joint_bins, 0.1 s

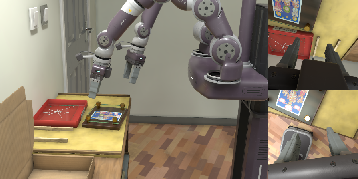R joints -13 6 40 110 0 10 165, 408 -109 174, 24 6 -97, 46 -88 6, 60. L joints -11 28 30 81 0 26 -172, 540 97 174, 25 -5 -97, 5 100 -4, 60. Torso joints 755. Base. Camera 347 1361 613, 3 -95 -32, -100 -3 1

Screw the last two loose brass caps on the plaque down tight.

done
